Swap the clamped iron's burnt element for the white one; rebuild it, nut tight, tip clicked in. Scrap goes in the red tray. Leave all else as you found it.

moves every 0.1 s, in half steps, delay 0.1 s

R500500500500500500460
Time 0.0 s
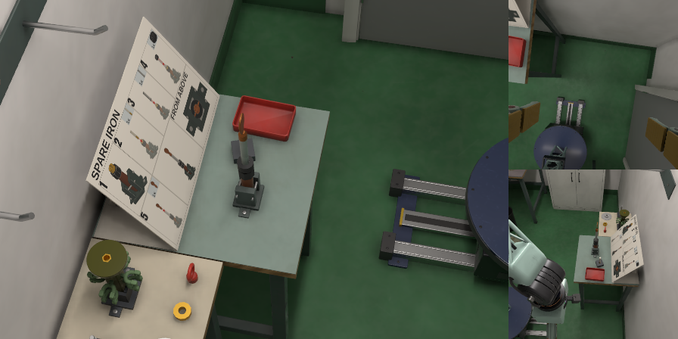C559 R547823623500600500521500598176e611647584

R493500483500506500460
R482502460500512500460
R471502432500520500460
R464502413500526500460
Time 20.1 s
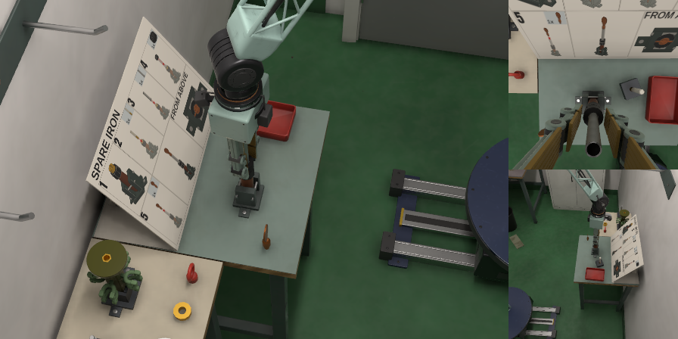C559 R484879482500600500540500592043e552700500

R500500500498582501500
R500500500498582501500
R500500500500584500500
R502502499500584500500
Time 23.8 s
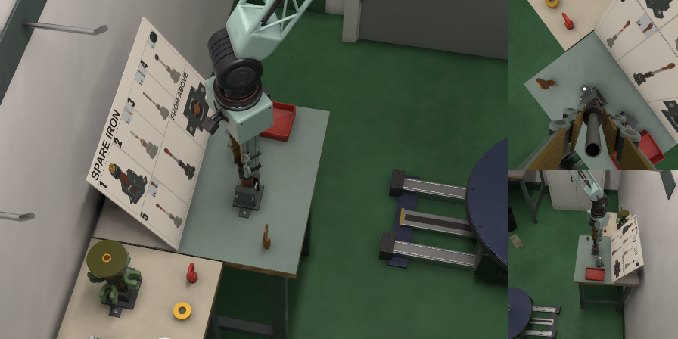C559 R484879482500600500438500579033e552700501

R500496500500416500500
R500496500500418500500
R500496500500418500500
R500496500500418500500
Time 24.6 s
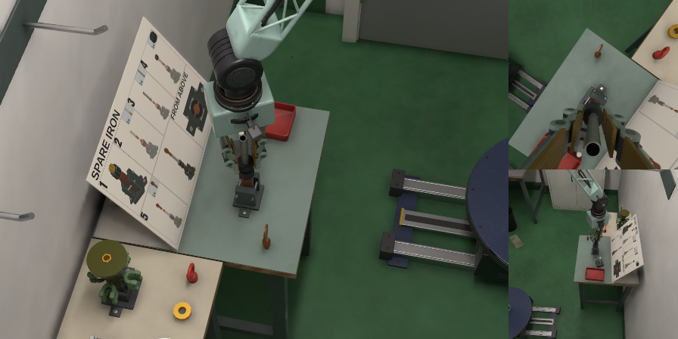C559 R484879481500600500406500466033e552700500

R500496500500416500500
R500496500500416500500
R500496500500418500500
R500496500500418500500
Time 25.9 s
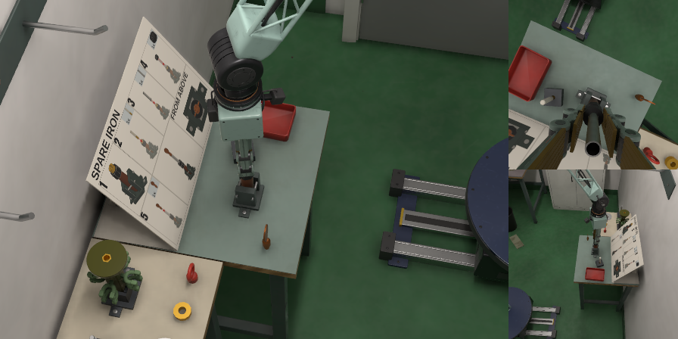C559 R484879482500600500508500400033e552700500

hold
hold
hold
R500500500500518500500
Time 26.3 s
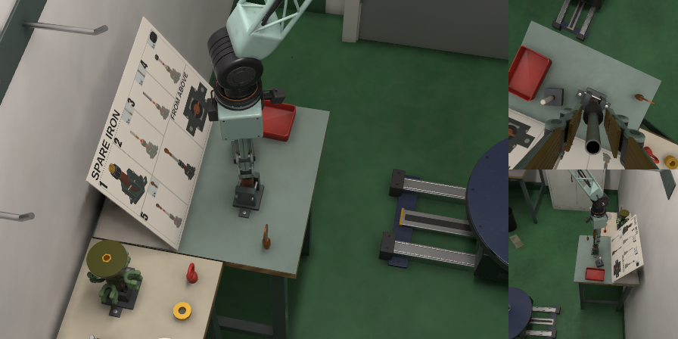C559 R484878481500600500508500400043e552700500

R500500500500552500500
R500500500500576500500
R500502500500584500500
R500502500500584500500
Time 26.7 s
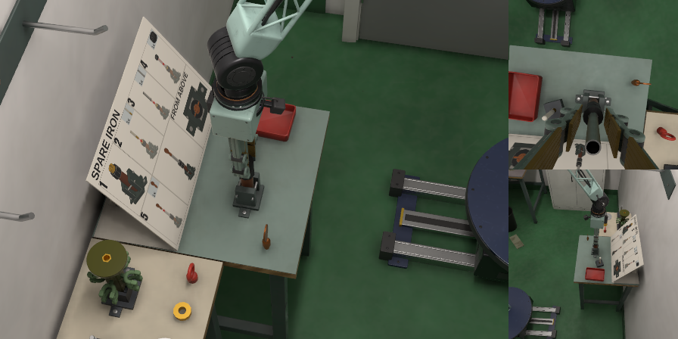C559 R484878481500600500468500405043e552700500

R500500500500582500500
R500498500500582500500
R500500500500584500500
R500502500500584500500
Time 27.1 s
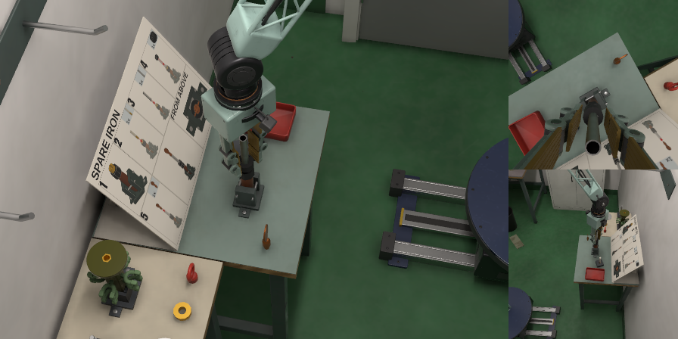C559 R484878481500600500419500442043e552700501

R500500500500582500500
R500500500500582500500
R500500500500582500500
R500500500500582500500
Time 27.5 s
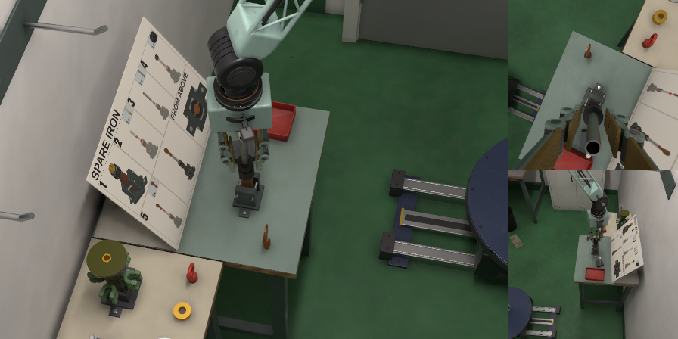C559 R484878481500600500400500493043e552700501

R500500500500582500500
R500500500500584500500
R500502500500584500500
R500500500500582500500
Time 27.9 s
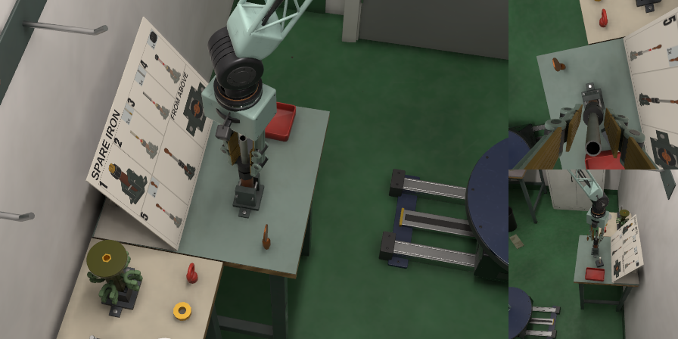C559 R484879482500600500419500559043e552700501

R500500500500582500500
R500500500500582500500
R500500500500584500500
R500500500500584500500
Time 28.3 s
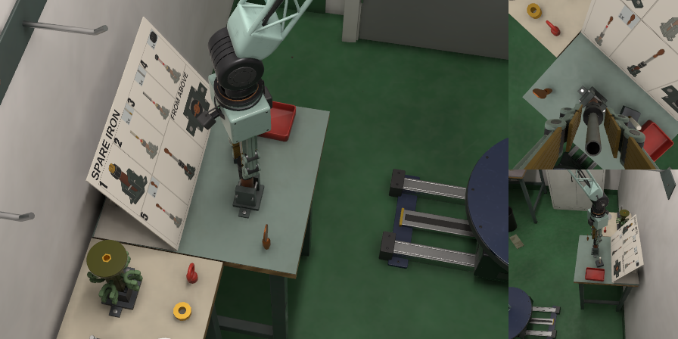C559 R484879482500600500468500595043e552700500

R500500500500582500500
R500500500500582500500
R500500500500582500500
R500500500500582500500
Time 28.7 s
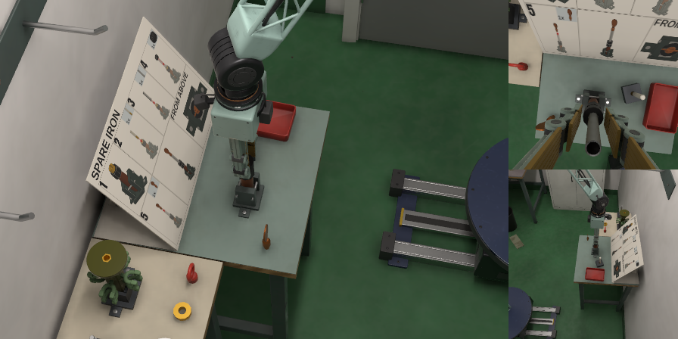C559 R484879482500600500530500595043e552700500

R500500500500582500500
R500500500500584500500
R500500500500584500500
R500500500498582501500
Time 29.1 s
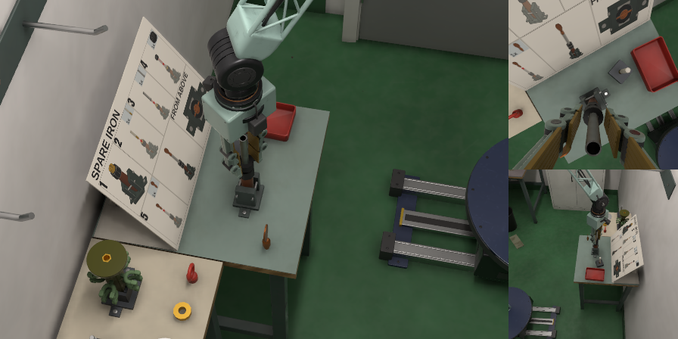C559 R484879482500600500575500566043e552700500

R500500500498582501500
R500500500500584500500
R500500500500584500500
R500500500500582500500
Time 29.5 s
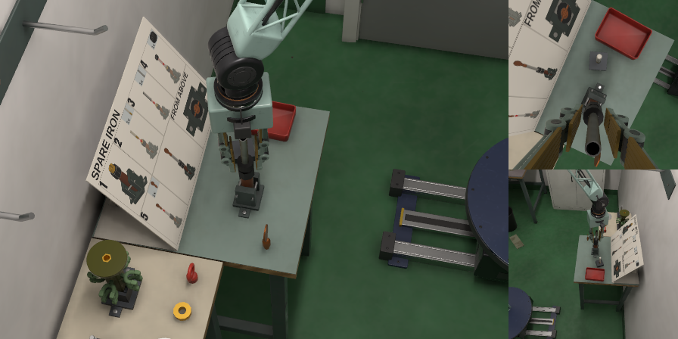C559 R484879481500600500600500502043e552700501

R500500500500578500500
R499500498500552500500
hold
R500500500
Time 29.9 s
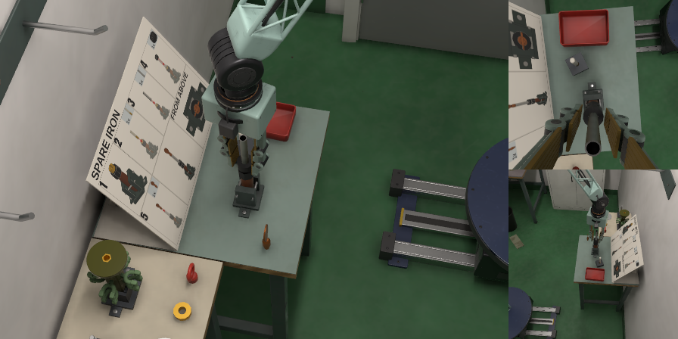C559 R484879481500600500590500457043e552700500

hold
R500500500500500500481
hold
R500500500
hold
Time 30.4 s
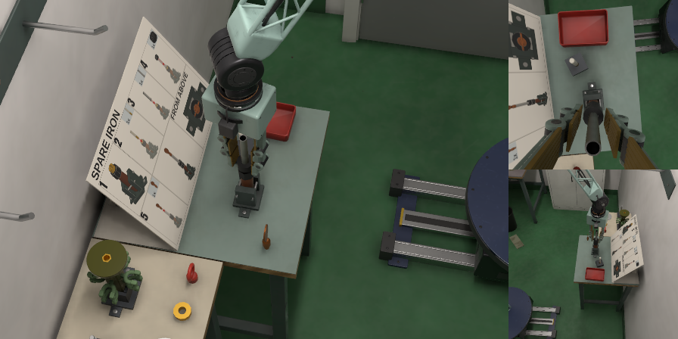C559 R484879481500600500590500457042e552700500

hold
hold
R500500500500496500500
R500500500500468500500
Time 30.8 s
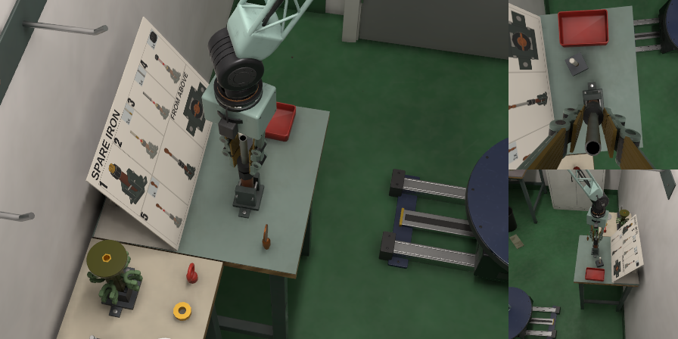C559 R484879481500600500590500457034e552700500

R500500500500436500500
R500500500500420500500
R500500500500418500500
R500500500500418500500
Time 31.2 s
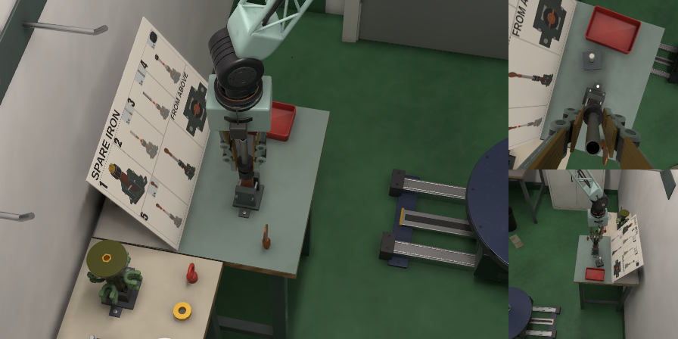C559 R484879481500600500600500502034e552700500

R500500500500416500500
R500500500500416500500
R500500500500418500500
R500500500500418500500
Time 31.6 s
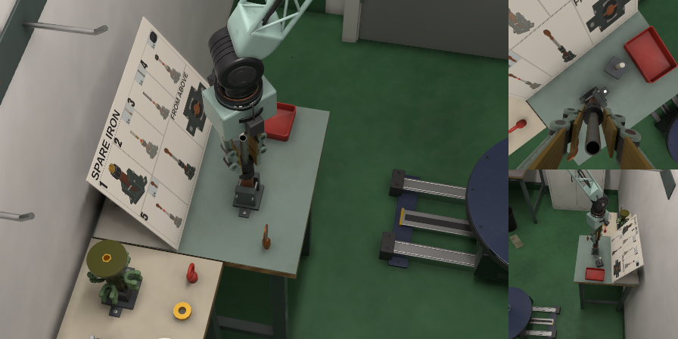C559 R484879481500600500580500560034e552700501

R500500500500416500500
R500500500500416500500
R500500500500418500500
R500500500500418500500
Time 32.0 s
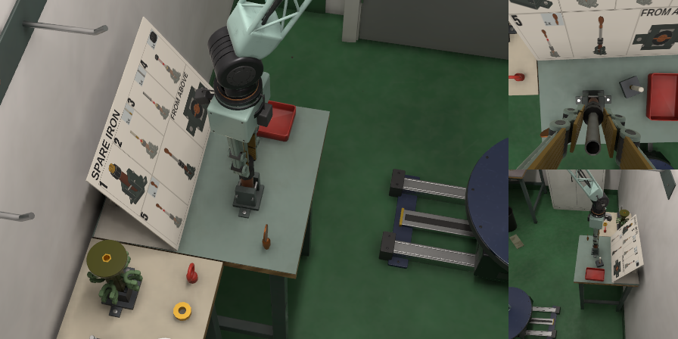C559 R484879482500600499529500596034e552700501

R500500500500416500500
R500500500501416502500
R500498500500418500500
R499498498500418500500
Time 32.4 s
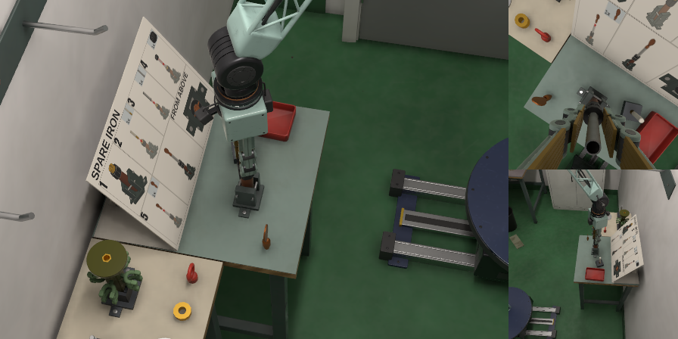C559 R484879482500600500475500597034e552700501

R500498500501418502500
R499498498500416500500
R499498498500416500500
R499498498501418502500
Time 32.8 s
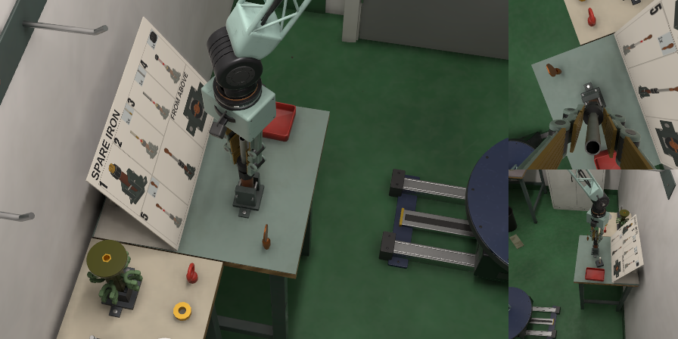C559 R484878482501600500424500564034e552700501

R500498500500418500500
R499498498500418500500
R499498498500416500500
R499498498500416500500
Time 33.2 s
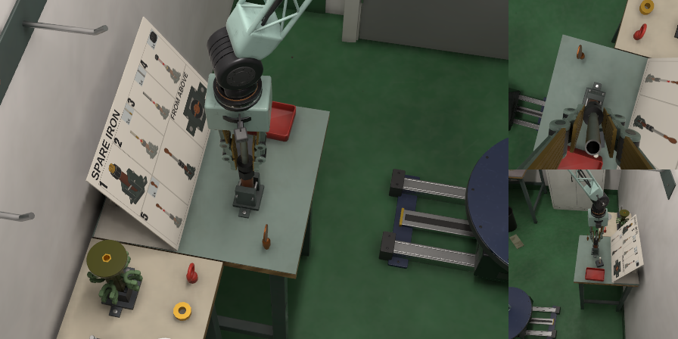C559 R484878482500600500400500500034e552700500

R500498500498418501500
R502498499500418500500
R502498499500416500500
R501498497500416500500
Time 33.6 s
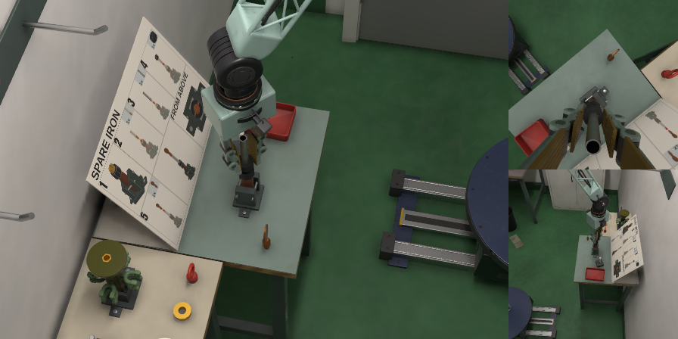C559 R484878482500600501419500442034e552700500

R502498499500418500500
R502498499500418500500
R502498499500418500500
R502496499500418500500
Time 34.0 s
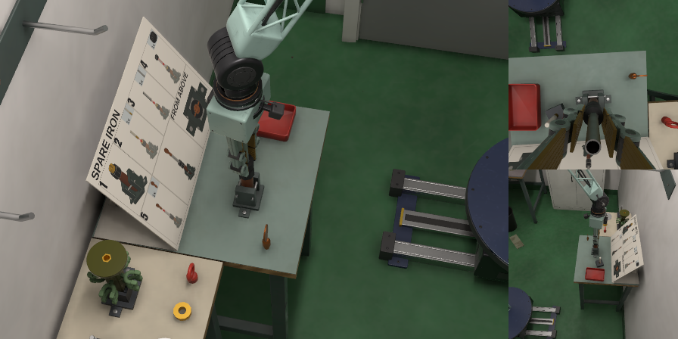C559 R484878482500600500468500405034e553700500

R502496499500430500500
R502496499500462500500
hold
hold
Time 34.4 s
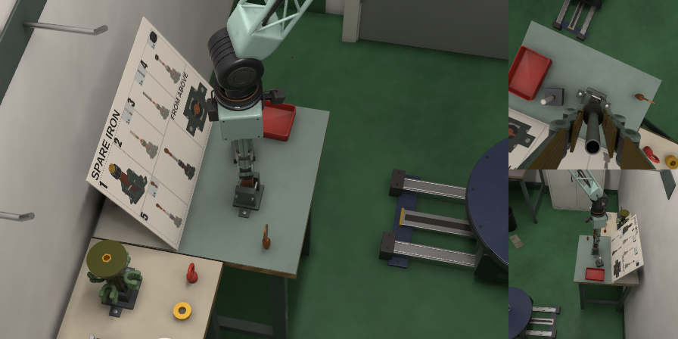C559 R484878481500600501508501400034e553700500

R502496499499500498510
R502496499500500500509
hold
R500500500
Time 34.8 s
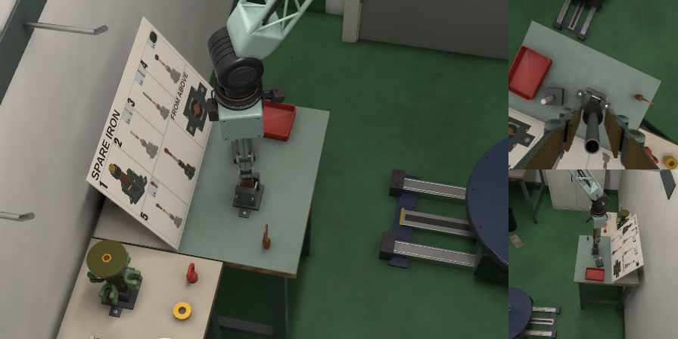C559 R484878481500600500508500400043e553699500

R499502503499504498500
R501502502499528498500
R500500500500560500500
R500500500500580500500
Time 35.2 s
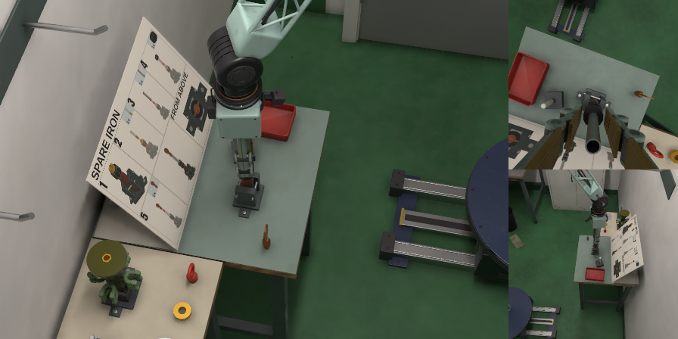C559 R484878482500600500494500400043e553699500

R500500500500584500500
R500500500500584500500
R500502500500584500500
R500500500500584500500
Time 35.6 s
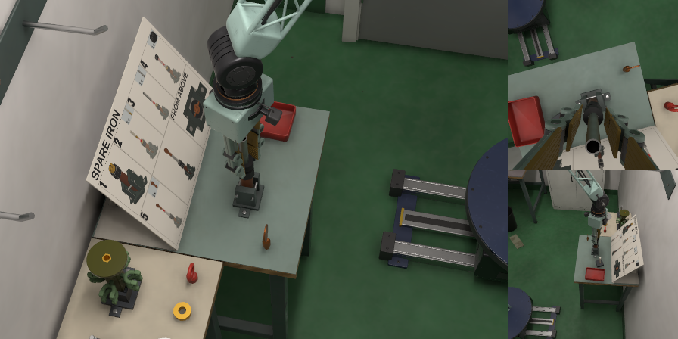C559 R484878481500600500437500423043e553699501

R500500500500582500500
R500500500500582500500
R500500500500582500500
R500500500500582500500
